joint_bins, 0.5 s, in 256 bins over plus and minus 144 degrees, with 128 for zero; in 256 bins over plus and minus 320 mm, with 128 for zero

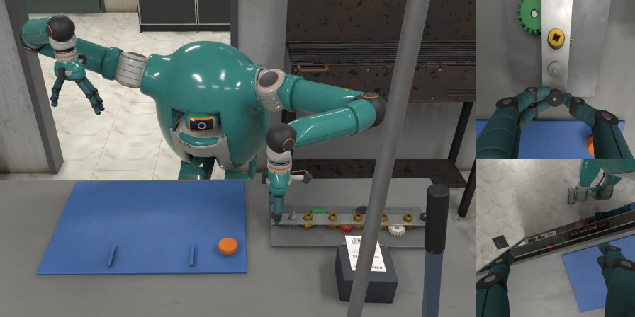R joints 137 111 -71 131 128 -108 -33, 301 -319 211, 0 0 -100, 0 100 0, 126, tips 0 -75 146, 12 74 147, -12 74 147. L joints 91 91 -55 114 -80 93 59, 457 322 54, -1 0 -100, 98 21 -1, 17, tips 0 18 145, 12 -16 146, -12 -16 146. Torso joints 388. Base. Camera 1439 471 902, -80 -21 -56, -25 97 0

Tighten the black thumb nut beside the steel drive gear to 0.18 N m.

128 128 128 128 128 128 128 255 128 128 128 128 128 128 128 128 128 125 127 132 128 127 129 72 4 128 128 128 128 128 128 128 128 128 128 128 128 128
